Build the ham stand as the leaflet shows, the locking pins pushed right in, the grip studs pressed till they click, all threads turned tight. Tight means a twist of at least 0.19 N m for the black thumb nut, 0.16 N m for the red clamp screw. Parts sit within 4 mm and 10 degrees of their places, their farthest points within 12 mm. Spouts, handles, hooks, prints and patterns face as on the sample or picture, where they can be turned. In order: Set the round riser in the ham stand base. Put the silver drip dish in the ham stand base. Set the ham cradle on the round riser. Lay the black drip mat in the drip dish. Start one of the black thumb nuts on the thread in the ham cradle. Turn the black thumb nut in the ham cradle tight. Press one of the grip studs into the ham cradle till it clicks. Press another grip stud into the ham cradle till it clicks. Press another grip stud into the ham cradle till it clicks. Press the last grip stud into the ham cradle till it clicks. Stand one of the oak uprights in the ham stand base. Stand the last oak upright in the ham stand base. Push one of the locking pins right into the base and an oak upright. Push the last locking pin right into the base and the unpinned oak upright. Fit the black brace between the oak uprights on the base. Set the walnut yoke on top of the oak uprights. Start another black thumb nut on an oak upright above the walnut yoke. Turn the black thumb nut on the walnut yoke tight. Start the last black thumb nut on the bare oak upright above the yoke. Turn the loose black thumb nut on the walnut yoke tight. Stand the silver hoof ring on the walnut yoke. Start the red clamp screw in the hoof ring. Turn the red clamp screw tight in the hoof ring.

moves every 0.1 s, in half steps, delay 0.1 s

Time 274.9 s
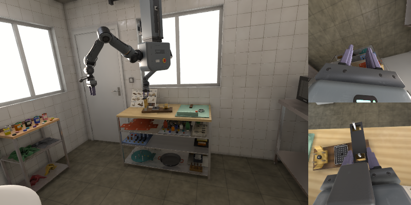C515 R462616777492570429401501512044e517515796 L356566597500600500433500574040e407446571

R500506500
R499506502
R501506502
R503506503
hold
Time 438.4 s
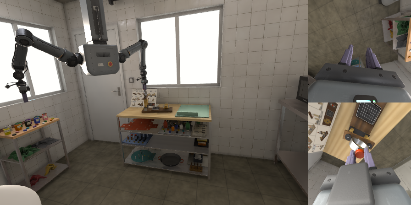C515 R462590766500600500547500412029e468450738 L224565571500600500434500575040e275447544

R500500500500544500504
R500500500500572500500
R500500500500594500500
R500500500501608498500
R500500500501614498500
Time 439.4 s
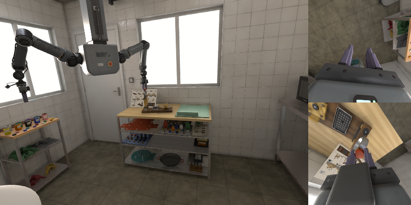C515 R462590766499600500412500453029e475454732 L224565571500600500434500575040e274446544

R500500500498614499500
R502500499498612499500
R501500498500612500500e515514483
R501500498500614500500
R500500500498614499500
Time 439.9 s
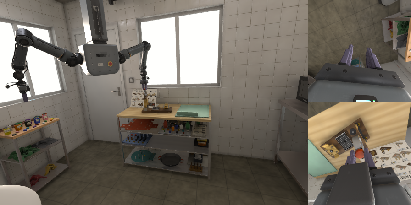C515 R462590766500600500417499555029e478457728 L224566571500600500434500575040e274446544

R500500500498612499500
R500500500498612499500
R501500498498614499500
R501500498498614499500e512516487
R501500498498614499500
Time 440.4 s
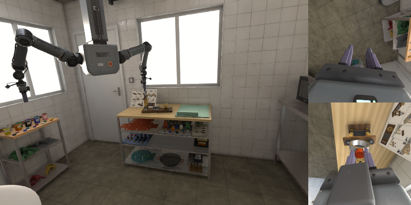C515 R462590766500600500508500600029e481460726 L224566571500600500434500575040e274446544

R501500498500614500500
R500500500500614500500
R500500500498612499500e512516487
R500500500498612501500
R500500500500614500500
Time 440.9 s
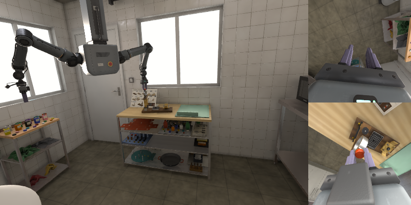C515 R462590766500600500591500541029e484464722 L224565571500600500434500575040e274446544

R500500500500604500500
R500500500500586500500
R500500500500556500500
R500500500500524500500
hold
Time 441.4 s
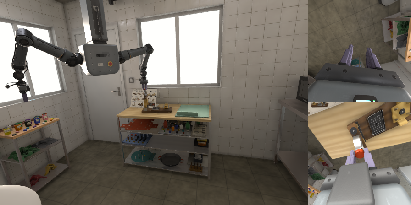C515 R462590766500600500591500459029e485467720 L224566571500600500434500575040e274446544

hold
R500500500500500500510
R500500500500500500505
hold
hold
R500500500500496500500
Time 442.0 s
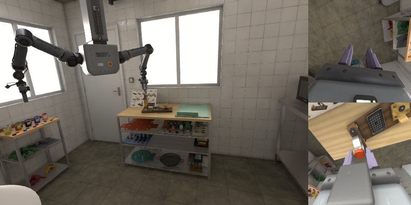C515 R462590766500600500590500456039e485467720 L224566571500600500434500575040e274446544

R500500500500474500500
R500500500500446500500e500496500
R500500500500420500500
R500500500500402500500
R498500499500394500500
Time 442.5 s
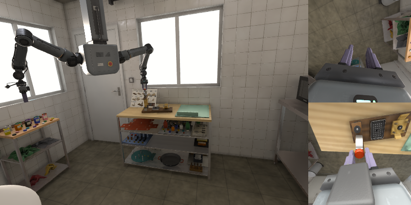C515 R462590766500600500600500502034e485466721 L224566571500600500434500575040e274446544

R500500500500392500500
R500500500499392502500e494490507
R500500500500394500500
R500500500500394500500
R500500500500392500500
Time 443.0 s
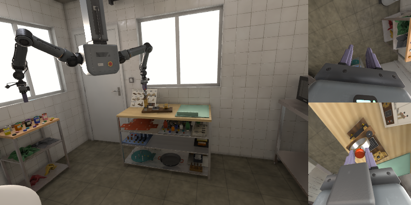C515 R462590766500600500552500586034e483462724 L224566571500600500434500575040e274446544

R500500500500394500500
R500498500500396500500
R500500500500410500500e494494507
R500500500500432500489
R500500500500462500500
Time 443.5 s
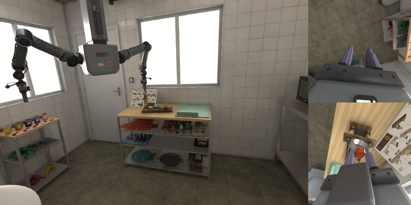C515 R462590766500600500463500593034e480459727 L224566571500600500434500575040e274446544

hold
hold
hold
hold
R500500500500504500493
R500500500500528500504
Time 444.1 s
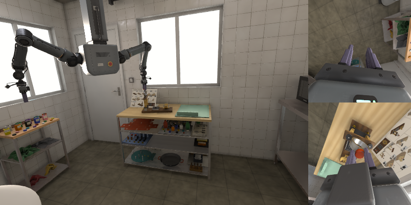C515 R462590766500600500453500588028e479458727 L224566571500600500434500575040e274446544

R500500500500554500500
R500500500500580500500
R500500500500594500500
R500500500500584500500
R500500500500566500500e509510490
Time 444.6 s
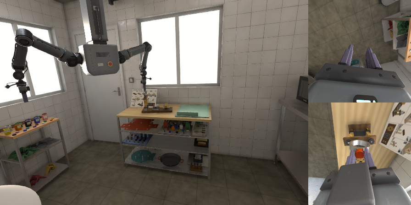C515 R462590766500600500508500600028e481460726 L224566571500600500434500575040e274446544

R500500500500556500500
R500500500500554500500
R500500500500556500500
R500500500501556498500
R501500498501556498500
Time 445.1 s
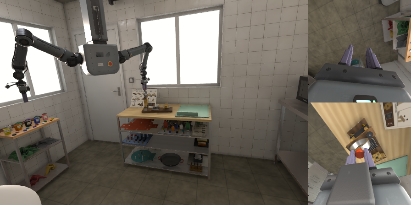C515 R462590766500600500559500580029e482462724 L224566571500600500434500575040e274446544

R500500500500554500500
R500500500499542502500
R500500500500528500500
R500500500500522500500
R500500500500520500500
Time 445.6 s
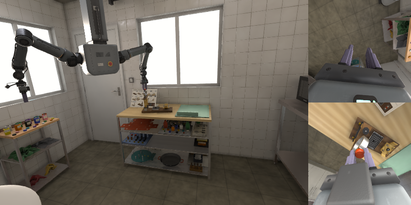C515 R462590766500600500586500551029e483463723 L224566571500600500434500575040e274446544

R500500500500520500500e503506495
R500500500500522500500
R501500498500522500500
R500500500500520500500
R500500500500520500500
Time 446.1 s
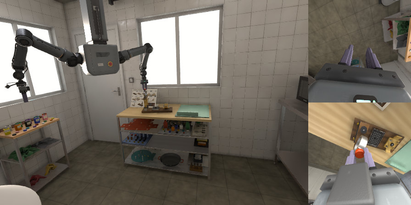C515 R462590766500600500594500535029e484464722 L224565571500600500434500575040e274446544

R500500500500520500500
R500500500500518500500
R500500500500522500500
R500500500500536500500
R500500500500548500500
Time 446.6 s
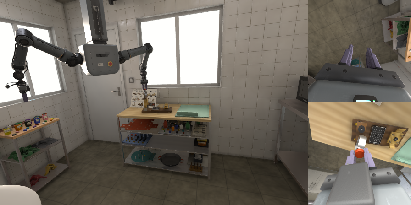C515 R462590766500600500598500518029e484464722 L224566571500600500434500575040e274446544

R500500500500540500500
R502500501500528500500
R502500501500522500500
R500500500500520500500
R500500500500520500500e503508495
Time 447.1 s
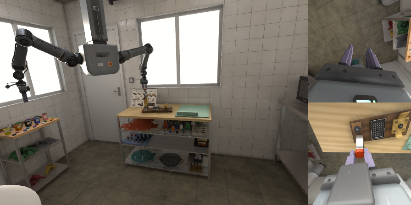C515 R462590766500600500599500487029e485465721 L224566571500600500434500575040e274446544

R500500500500522500500
R500500500500536500500
R500500500500546500500
R500500500500532500500
hold
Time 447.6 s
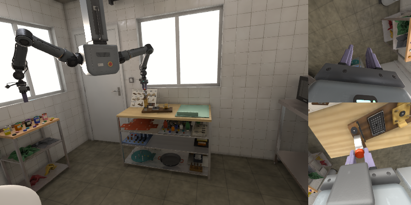C515 R462590766500600500592500461029e485467720 L224565571500600500434500575040e275447544

R500500500500504500500
hold
hold
R500500500500502500510
R500500500500502500506
hold
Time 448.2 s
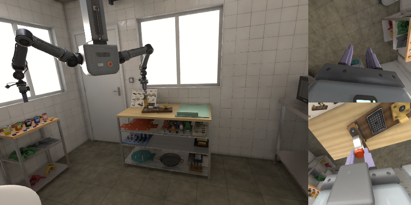C515 R462590766500600500590500456029e485467720 L224566571500600500434500575040e275447544

hold
R500500500500500500500
hold
R500500500500496500500
R500500500500474500500
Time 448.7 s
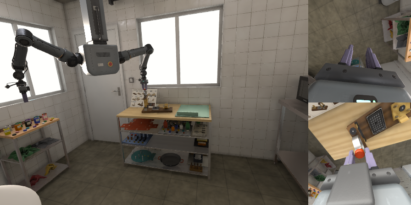C515 R462590766500600500590500456035e485467720 L224566571500600500434500575040e275447544

R500500500500446500500
R500500500500420500500
R500500500500402500500e493492511
R500500500500394500500
R500500500500392500500
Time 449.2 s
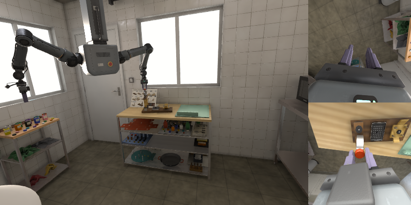C515 R462590766500600500599500512035e484465721 L224565571500600500434500575040e275447544

R500500500500392500500
R500500500500394500500e494492509
R500500500500394500500
R500500500500392500500
R500500500500392500500
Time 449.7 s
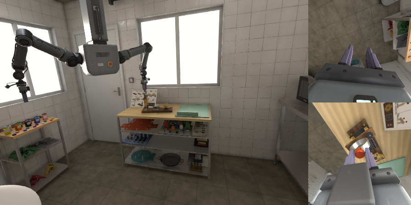C515 R462590766500600500543500590035e482461724 L224565571500600500434500575040e274446544

R500500500500396500500
R500500500500412500500
R500500500500432500486e497496503
R500500500500462500500
R500500500500488500500
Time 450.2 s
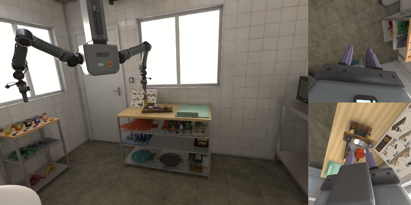C515 R462590766500600500458500591035e480459727 L224566571500600500434500575040e274446544

hold
hold
R500500500500500500500
R500500500500504500500
R500500500500524500500
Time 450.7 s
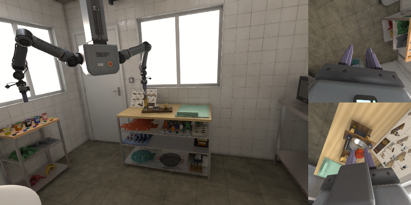C515 R462590766500600500453500588029e480459727 L224566571500600500434500575040e274446544

R500500500500544500490
R500500500500554500500
R502500501500556500500
R502500501500542500500
R500500500500498500500
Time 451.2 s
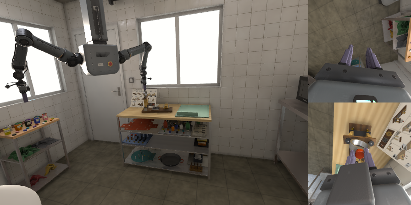C515 R462590766500600500487500599029e480460726 L224566571500600500434500575040e274446544

hold
hold
hold
hold
R500500500500494500500
R500500500500488500500
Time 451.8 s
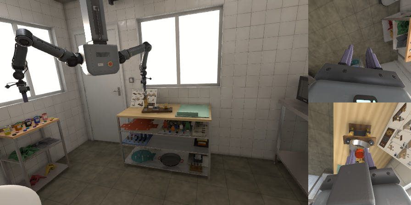C515 R462590766500600500486500599028e480459726 L224566571500600500434500575040e274446544

R500500500500486500500
R500500500500486500500
R500500500500486500500
R499500502500488500510
hold
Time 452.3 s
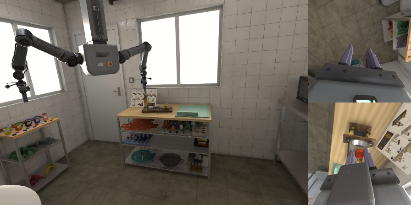C515 R462590766500600500474500597028e480459727 L224566571500600500434500575040e274446544

R500500500500498500500
hold
hold
hold
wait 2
R500484500
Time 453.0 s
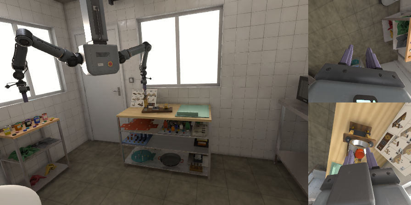C515 R462590766500600500471500596038e480459727 L224566571500600500434500575040e274446544

R497466497500500500540
R481456487500500500540
R460454471500500500540
R443456458500500500540
R435462449500500500540
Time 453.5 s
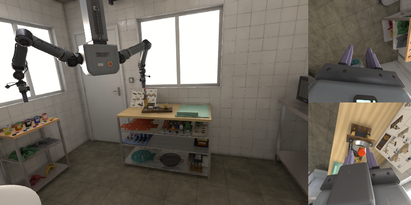C515 R458582763500600500472500596038e480453722 L224566571500600500434500575040e274446544

R435468449500500500540e502486478
R441472457500500500540
R457478468499500502540
R473486478498500501540
R486494490498498499536
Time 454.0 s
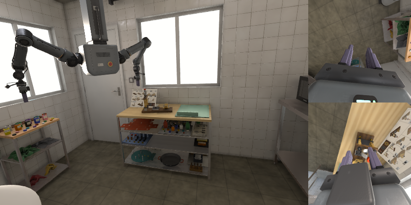C515 R442573751500600500472500596058e480448717 L224565571500600500434500575040e275447544

hold
R500500500500500500500
hold
hold
hold
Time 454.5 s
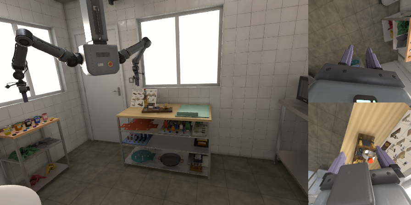C515 R440572749500600500471500596094e480448717 L224566571500600500434500575040e275447544

hold
hold
hold
hold
hold
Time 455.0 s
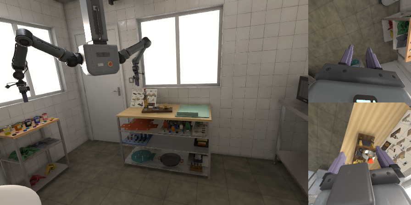C515 R440572749500600500471500596094e480448717 L224566571500600500434500575040e275447544

hold
hold
hold
hold
hold
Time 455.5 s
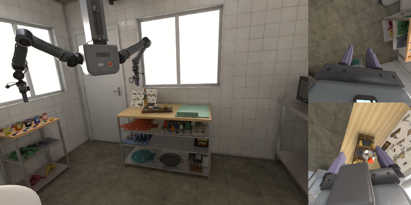C515 R440572749500600500471500596094e480448717 L224566571500600500434500575040e275447544

done
